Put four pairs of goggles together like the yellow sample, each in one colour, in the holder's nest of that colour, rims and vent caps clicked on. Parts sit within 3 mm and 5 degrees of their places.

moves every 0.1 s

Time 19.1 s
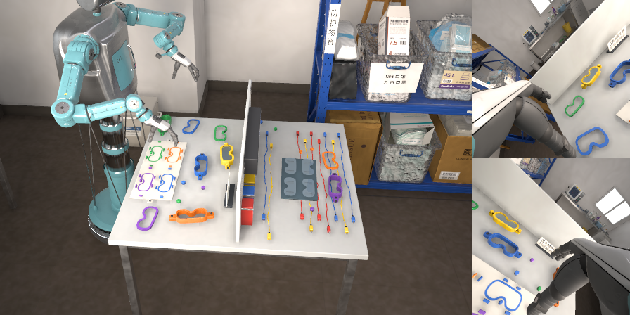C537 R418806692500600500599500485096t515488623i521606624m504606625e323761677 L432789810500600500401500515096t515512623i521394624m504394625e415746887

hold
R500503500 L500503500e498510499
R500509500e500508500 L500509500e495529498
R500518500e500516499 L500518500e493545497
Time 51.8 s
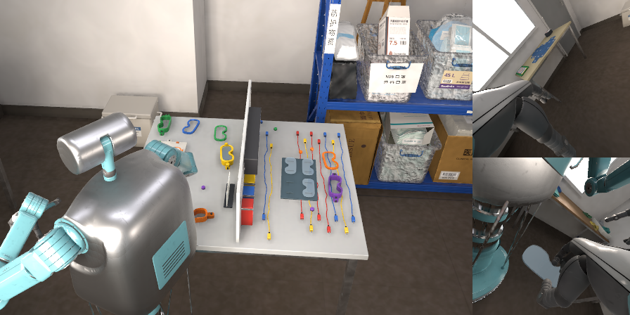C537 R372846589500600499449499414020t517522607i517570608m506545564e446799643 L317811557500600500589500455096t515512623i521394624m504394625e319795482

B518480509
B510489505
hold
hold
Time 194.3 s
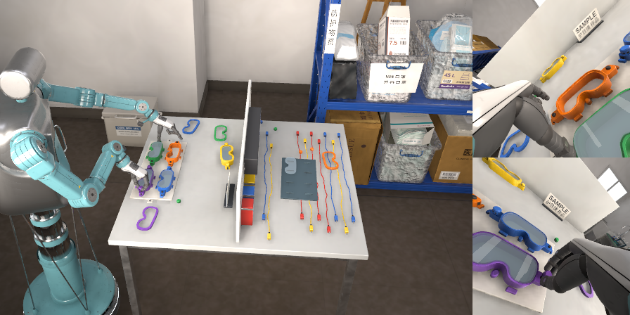C537 R391856675500600501596500472011t515533625i521560625m504560626e350814610 L413855769515599499401515506072t515512623i515394623m506456574e318786753

L499499497
hold
L497499499e497496505
L487498499500500504500
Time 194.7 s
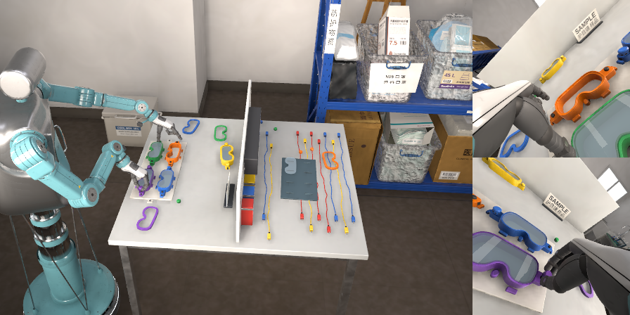C537 R391856675500600501596500472011t515533625i521560625m504560626e350814610 L412855768515599499401515506072t515512623i515394623m506456574e317786755

L475495500501500508500
L468495500501500511500
L471495499500500510500
L482496499500500506500
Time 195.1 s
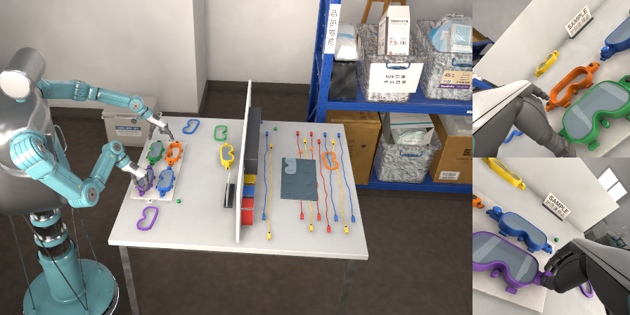C537 R391856675500600501596500472011t515533625i521560625m504560626e350814610 L401853768502600500400502506072t515512623i515394623m506456574e309781762

hold
hold
hold
hold
hold
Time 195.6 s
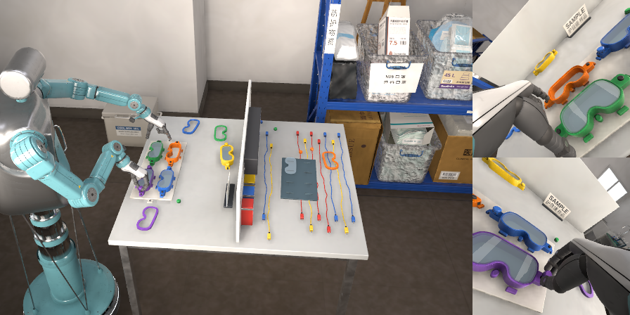C537 R391856675500600501596500472011t515533625i521560625m504560626e350814610 L399853768500600500400500506072t515512623i515394623m506456574e308780763

hold
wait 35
R500502500500501501500
R500504500e504499500
R500505500e507498498
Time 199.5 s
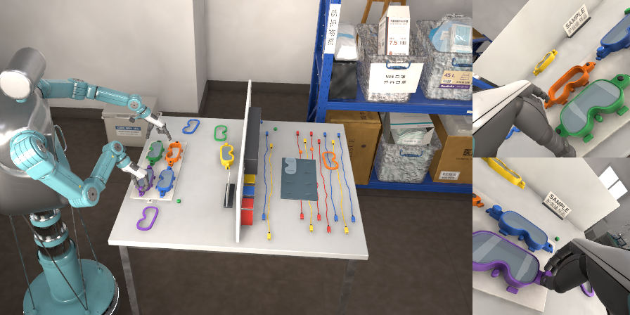C537 R391857675499600501596501471011t515533625i521560625m504560626e350814610 L399853768500600500400500506072t515512623i515394623m506456574e308780763

R500506500e507498498
R500505500e505498498
R500504500e505498498
R500503500
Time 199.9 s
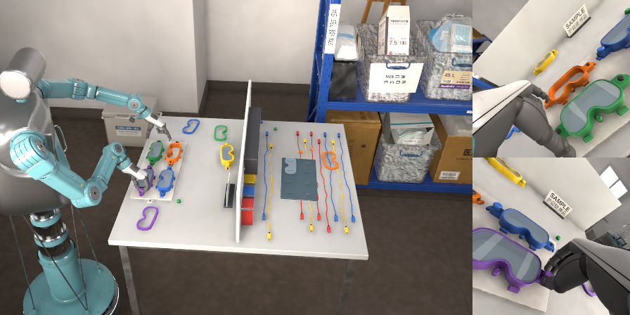C537 R391859675499600501596501471011t515533625i521560625m504560626e353813610 L399853768500600500400500506072t515512623i515394623m506456574e308780763

hold
R500500500
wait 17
Rt500506498i500497499m500497499
Rt500502500i500499500m500499500
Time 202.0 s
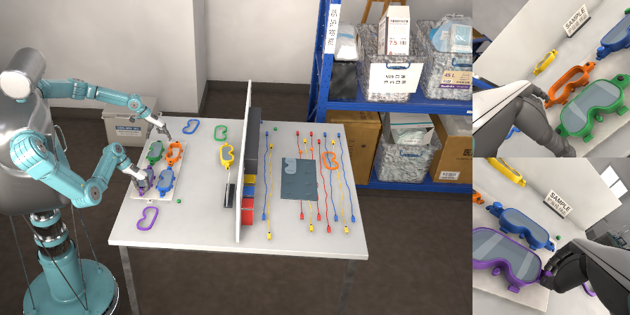C537 R391859675499600501596501471012t515533625i521560626m504560626e353813610 L399853768500600500400500506072t515512623i515394623m506456574e308780763

Rt500499500i500501500m500501500
Rt500499500i500501500m500501500
Rt500498500i500502500m500502500
Rt500498500i500503500m500503500
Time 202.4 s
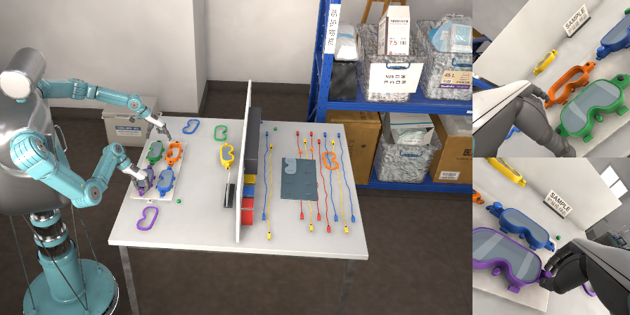C537 R391859675499600501596501471016t515531625i521562626m504562626e353813610 L399853768500600500400500506072t515512623i515394623m506456574e308780763

Rt500497500i500504500m500504500
Ri500502500
Rt500499499m500501499
hold
Rt500501500
hold
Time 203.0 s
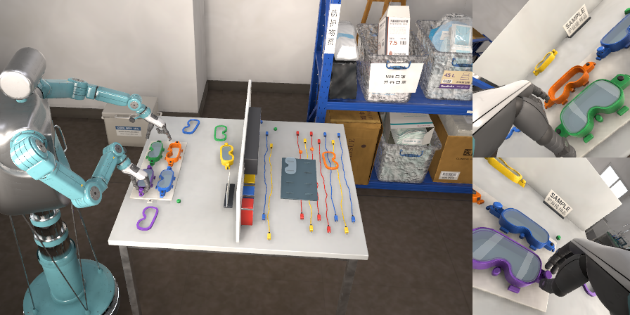C537 R391859675499600501596501471021t515529625i521565626m504565625e353813610 L399853768500600500400500506072t515512623i515394623m506456574e308780763

R500498500t500497500i500503500m500503500e505497499
R500495500t500495500i500505500m500505500e507497499
R502492499
R506492496500500502500
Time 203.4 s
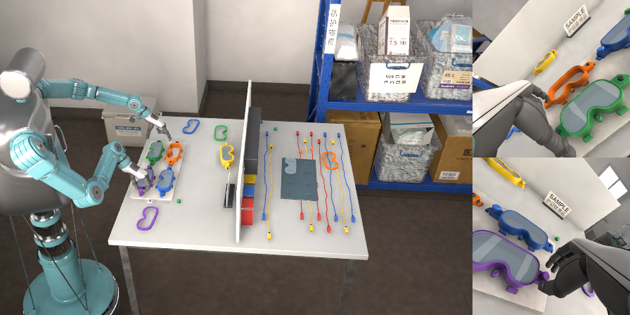C537 R391857675499600501596501471029t515525625i521569626m504569625e355812609 L399853768500600500400500506072t515512623i515394623m506456574e308780763

R512493494501500503500
R515497492501500504500
R515500492501500504500
R510504495
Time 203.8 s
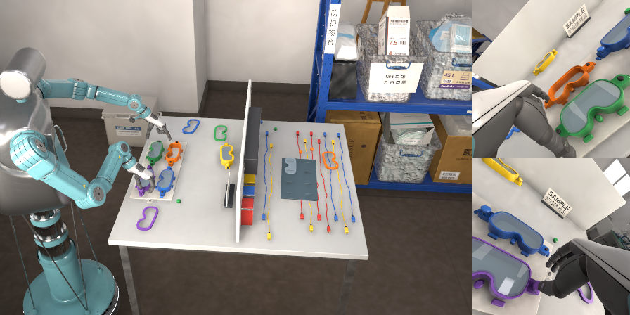C537 R397856672494600502596507471030t515524625i521570626m504570625e358811607 L399853768500600500400500506072t515512623i515394623m506456574e308780763

R504506498
R500507500
R499509500
R499511499
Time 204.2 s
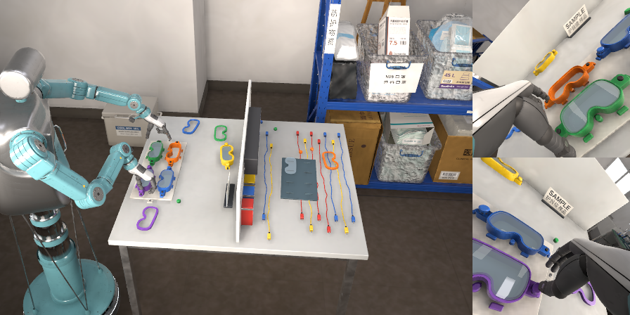C537 R397857672493600503596507471030t514524624i521570626m504570625e358811607 L399852768500600500400500506072t515512623i515394623m506456574e308780763

R499514499
R499516499t502500500
R498518498t503500500
Rt505500501
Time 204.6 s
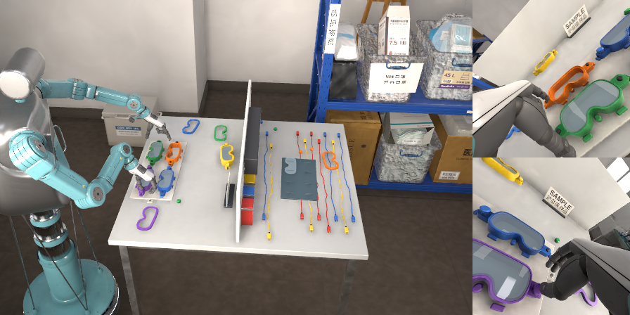C537 R397857673492600504596508472030t512524623i521570626m504570625e358811607 L398852768500600500400500506072t515512623i515394623m506456574e308780763

R498516497
R498509497t506501501
R498501497t506501501
R499494499t506500501
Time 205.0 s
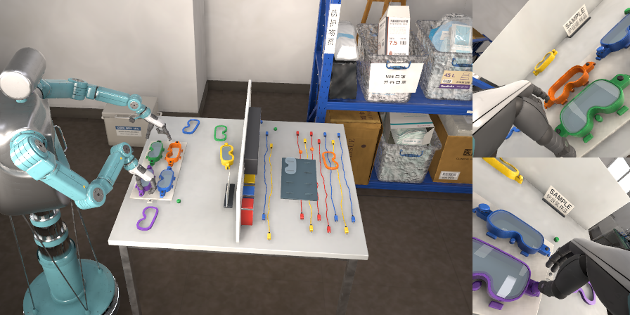C537 R397857672492600503595509472030t516524624i521570626m504570625e358811606 L399853768500600500400500506072t515512623i515394623m506456574e308781763

R499488500t504500501
R499489501t499500500
Rt497500500
hold
R500500500t498500500
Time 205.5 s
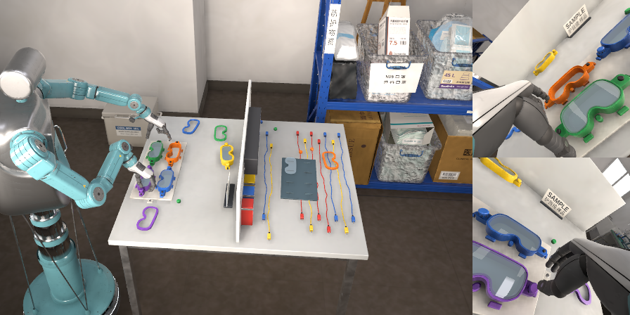C537 R397854672493600502596507471030t516524625i521570626m504570625e358811607 L399853768500600500400500506072t515512623i515394623m506456574e308780763

hold
hold
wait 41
R497496493500495499500t500497500i500502500m500503500 L490499497500506500500
R493491485500489498500t500491500i500508500m500508500e505502474 L479498493500513500500
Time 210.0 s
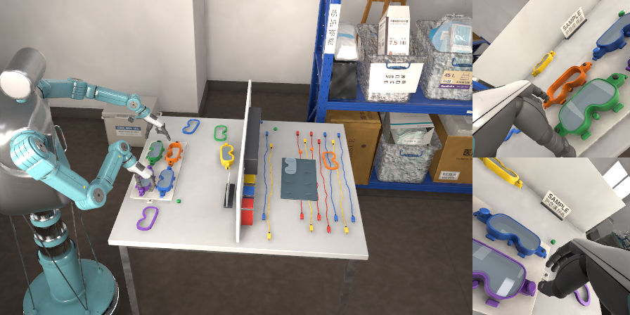C537 R396853670494600502597506476033t515523625i521571626m504571625e358811605 L396852767500600500401500512072t515512623i515394623m506456574e307780764

R488487477499483497500t500486500i500513500m500513500e507502462 L465496488500521500500
R487485474499481496500t500488500i500512500m500511500 L456494484500527500500
R488487477499484497500 L449494483500531500500
R491491483499488498500 L446493482499533501500
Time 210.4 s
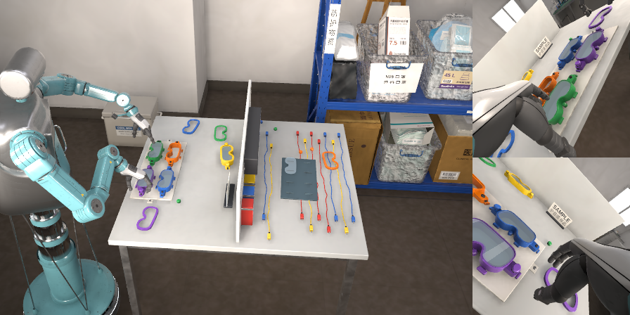C537 R391847660499600500600501499059t515510625i521584626m504584625e361812589 L378850761501600501412500548072t515512623i515394623m506456574e293778769

R496495492m500501500 L445493482499534501500
R499499497 L446493482499534501500
R500500500500500500500 L449494483499532501500
L455495484499528501500e481487505
